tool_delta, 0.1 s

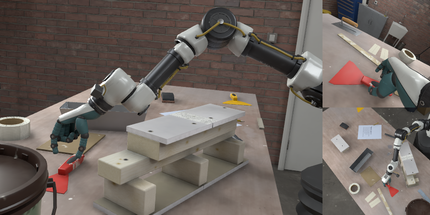R -227 362 909, -10 97 -23, -98 -5 20, 32, tips 15 15 125, 15 79 126, 6 44 75, -10 40 66, -21 39 60. Camera 416, 2 24 97, 100 -6 0

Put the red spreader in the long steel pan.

R495498517500500500501t500500500i500500500m500500500r500500501l501500499
